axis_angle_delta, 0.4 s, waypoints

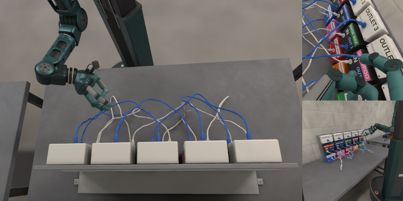R 229 350 1065, -5 94 -35, 95 16 27, 34, tips 0 29 106, 20 12 152, -20 12 152. Base. Camera 244 693 1799, -16 -30 -94, -69 72 -11

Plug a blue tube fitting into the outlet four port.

position: -2.9 -0.9 -1.0; rotation: -0.58 0.74 0.34 1.7; gripper: 2.6; thumb: 0.0 -4.8 4.3; index: 0.3 0.2 0.0; middle: -0.3 0.2 0.0
base: 0.0 0.0 0.0
